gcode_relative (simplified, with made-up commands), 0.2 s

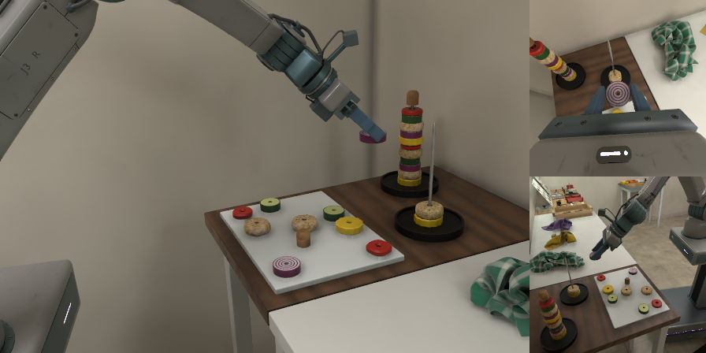R 696 329 216, 70 -5 -71, -5 -100 1, 45. Camera 395 -552 494, 11 93 -36, 99 -14 -6

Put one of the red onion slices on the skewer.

G91 G1 X35.2 Y3.3 Z14.4 A-0.1 B0.4 C2.1 S43.9
